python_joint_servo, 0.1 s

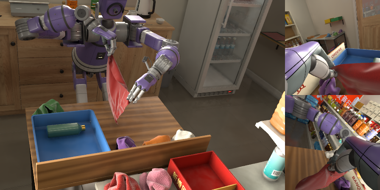R joints 144 59 -73 122 104 -64 17, 438 -82 336, 16 18 -97, 57 78 24, 0, tips 14 43 125, 22 51 126, 4 47 126, -12 47 122. L joints 126 21 -85 61 117 -42 -7, 680 -55 227, -2 -49 -87, -72 61 -32, 0, tips 14 -39 125, 19 -50 125, 5 -48 126, -12 -46 122. Torso joints 339. Base. Camera 1686 -533 927, -75 40 -52, 38 91 16
right.servo_j([2.510, 1.028, -1.275, 2.130, 1.819, -1.119, 0.305])
right.gripper.move(0.000)
right.move_thumb(0.014, 0.043, 0.125)
right.move_index(0.022, 0.051, 0.126)
right.move_middle(0.004, 0.047, 0.126)
right.move_ring(-0.012, 0.047, 0.122)
left.servo_j([2.201, 0.364, -1.491, 1.067, 2.050, -0.732, -0.116])
left.gripper.move(0.000)
left.move_thumb(0.014, -0.039, 0.125)
left.move_index(0.019, -0.050, 0.125)
left.move_middle(0.005, -0.048, 0.126)
left.move_ring(-0.012, -0.046, 0.122)
torso.move(0.339)
base.move(0.000, 0.000, 0.000)

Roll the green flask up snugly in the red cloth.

right.servo_j([2.476, 1.049, -1.273, 2.159, 1.841, -1.110, 0.259])
right.move_thumb(0.016, 0.060, 0.119)
right.move_index(0.020, 0.041, 0.123)
right.move_middle(0.004, 0.042, 0.123)
left.servo_j([2.228, 0.287, -1.449, 0.945, 2.062, -0.821, -0.229])
left.move_thumb(0.017, -0.060, 0.117)
left.move_index(0.019, -0.038, 0.120)
left.move_middle(0.005, -0.042, 0.122)
left.move_ring(-0.012, -0.047, 0.122)
